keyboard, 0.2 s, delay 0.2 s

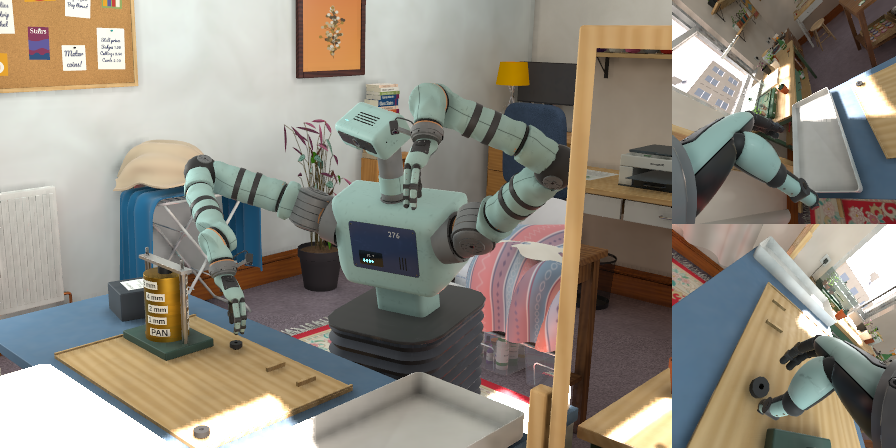R -227 669 1754, 0 100 0, 39 0 -92, 55, tips 13 5 104, 17 73 106, 3 73 105. L 153 324 1536, 0 100 0, 28 0 96, 81, tips 13 10 103, 18 -89 104, 3 -90 105. Base. Camera 1557, 0 24 97, 100 -1 0

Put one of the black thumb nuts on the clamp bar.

R> f16 x14 thumb 0 2 0 index 0 -2 0 middle 0 -3 0
